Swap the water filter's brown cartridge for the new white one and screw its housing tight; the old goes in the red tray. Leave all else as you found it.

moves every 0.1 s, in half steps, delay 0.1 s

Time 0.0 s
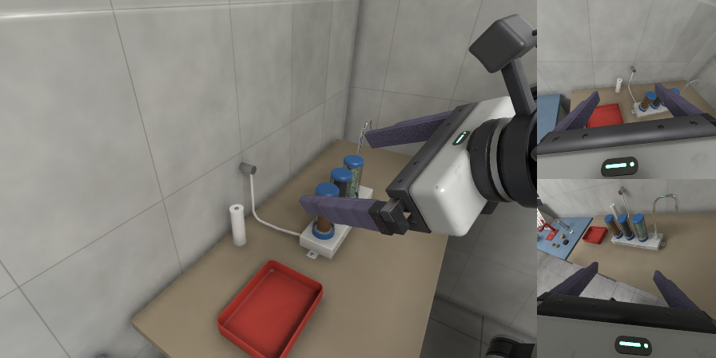C532 R624570412427567487525544586128e728575435 L519547336454547575570467563128e552578245

hold
B503500505
B510500518
B519501534
L497502499 B527501549
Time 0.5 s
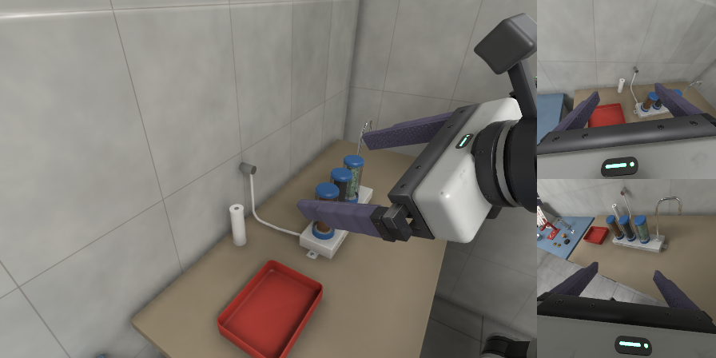C532 R616570412427567484520544588128e719575441 L516546331450547573567467567128e553578242

R496502500 B532502559
R497500499 B535502564
B535502564
B531502559
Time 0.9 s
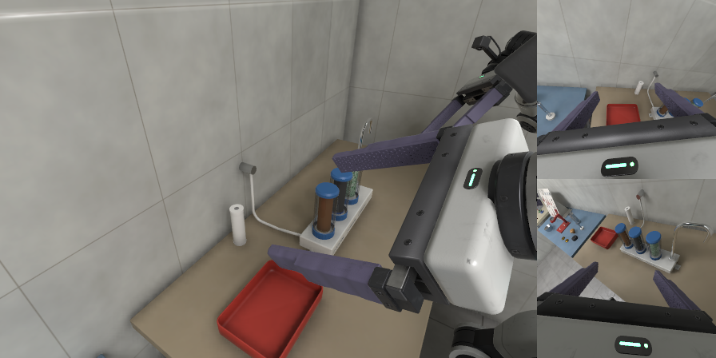C532 R587570411432567470503544590128e682575459 L505547313437547562553467578128e559578232

B526501548
B518501534
B509500518
hold
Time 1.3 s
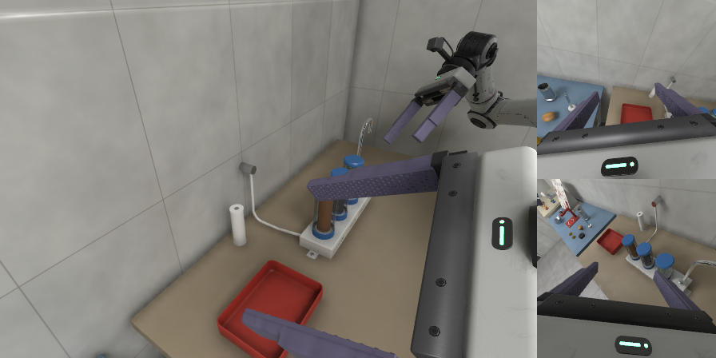C532 R571570408436567462493544590128e660575466 L500547301431547555544467584128e563578227

R504498500 L501498502
hold
hold
hold
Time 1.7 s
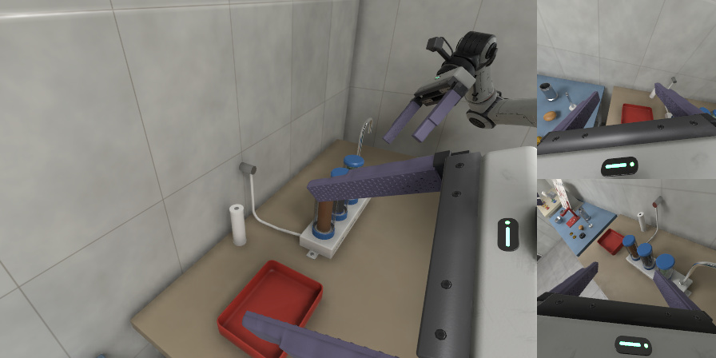C532 R572570408436567463493544590128e661575466 L500547301431547555544467584128e563578227

hold
R490500498502508495460 L504520518497504495460
R479502497502518490460 L510540540495510489460
R469504495502524486460 L515556557491516486460
R465504492502528481500 L522566567488518484500
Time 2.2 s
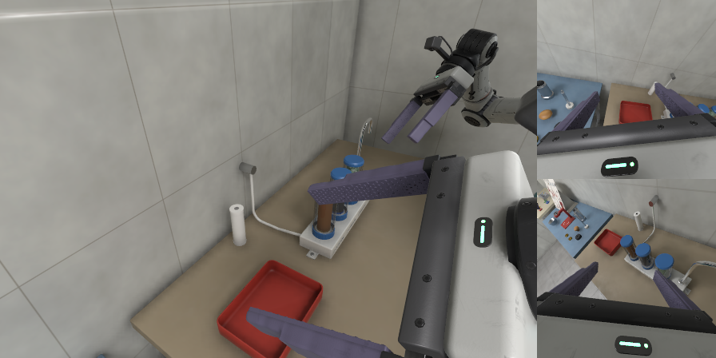C532 R569570408436571469504543590128e651572466 L501553307436552557546467582125e562576226

R464504493504530480500 L526562570488520484460
R465504492504530480464e412456486 L528552566488520488468
R468504493503528483500e431446488 L528542555490518492500e495430489
R471502494501526484500e447442489 L525534546490514493500e484456503
